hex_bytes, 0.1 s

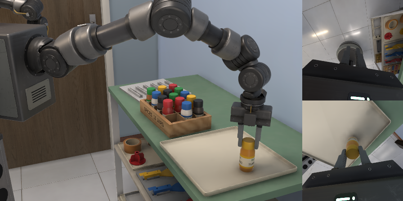R 281 499 908, 0 100 0, 93 0 -35, 36. L -526 443 1590, 0 100 0, 99 0 -16, 16. Base. Camera 1375, -1 36 93, 100 2 0

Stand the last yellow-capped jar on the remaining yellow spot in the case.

7FF7FA796800800800B75800800800800800800DA0800800800
